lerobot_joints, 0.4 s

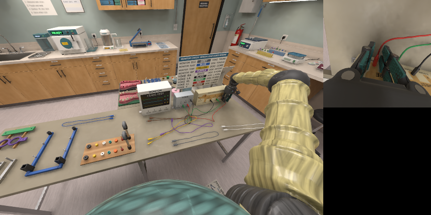R joints 111 55 21 49 -42 -62 -24, 767 -866 857, 3 0 -100, 3 100 0, 23. Torso joints 660. Base. Head -16 42. Camera 131 -43 1516, 71 -20 -67, -28 -96 -1
{"j1.pos": 111.1, "j2.pos": 54.9, "j3.pos": 20.6, "j4.pos": 48.8, "j5.pos": -42.2, "j6.pos": -62.0, "j7.pos": -24.2, "grip.pos": 20, "t1.pos": 660.0, "forward.pos": 0.0, "left.pos": 0.0, "turn_left.pos": 0.0, "pan.pos": -16.1, "tilt.pos": 41.9}

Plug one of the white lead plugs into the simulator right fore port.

{"j1.pos": 122.5, "j2.pos": 59.7, "j3.pos": 18.7, "j4.pos": 58.5, "j5.pos": -51.3, "j6.pos": -63.8, "j7.pos": -20.4, "grip.pos": 51, "t1.pos": 658.8, "forward.pos": 0.0, "left.pos": 0.0, "turn_left.pos": 0.0, "pan.pos": -15.9, "tilt.pos": 41.9}
